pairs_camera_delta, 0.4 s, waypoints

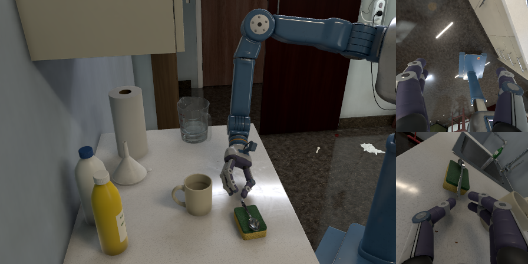R 117 170 1040, -6 82 -58, -83 -36 -42, 21, tips 0 -20 145, 12 19 146, -12 18 147. L 617 15 591, 3 87 49, -82 -26 51, 126, tips 0 75 145, 12 -74 147, -12 -74 147. Camera 707, -3 -87 -49

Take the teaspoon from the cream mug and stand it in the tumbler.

R: position x=+7 y=+26 z=-16 rotation rx=+0.3 ry=+0.3 rz=+0.0 grip=-1 thumb thumb_x=+0 thumb_y=+0 thumb_z=+1 index index_x=+0 index_y=+0 index_z=+0 middle middle_x=+0 middle_y=+0 middle_z=+0 | L: position x=+0 y=+0 z=+0 rotation rx=+0.0 ry=+0.0 rz=+0.0
